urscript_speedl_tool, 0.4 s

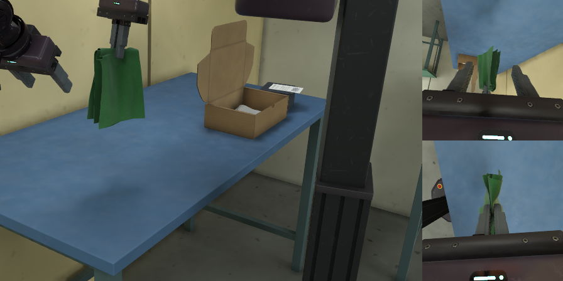R -202 247 1140, -13 97 -21, -85 0 52, 5. L -280 249 873, 19 70 69, -97 0 26, 64. Base. Camera 560, 2 37 93, 100 -5 0

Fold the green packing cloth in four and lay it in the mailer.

speedl(in_tool([0.000, 0.000, -0.007, 0.00, 0.00, 0.00]), a=5) # right
rq_move(255) # right
speedl(in_tool([-0.004, 0.000, -0.005, 0.00, 0.00, 0.00]), a=5) # left
rq_move(106) # left
set_base([0.000, 0.000, 0.000])
